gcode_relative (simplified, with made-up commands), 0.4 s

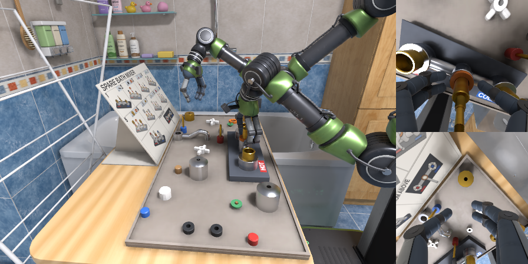R 691 -265 132, 0 0 -100, -67 -74 0, 35, tips 0 -27 145, 12 26 147, -12 26 147. L 490 -6 72, -1 2 -100, 31 -95 -2, 52, tips 0 35 132, 12 -34 134, -12 -34 134. Base. Camera 567 650 406, 11 -90 -43, -99 -11 -3

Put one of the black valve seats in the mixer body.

T1 G91 G1 X0.0 Y0.0 Z0.0 A0.0 B0.0 C0.0 S35.7
T2 G91 G1 X0.2 Y1.0 Z39.8 A0.0 B0.0 C0.0 S52.1
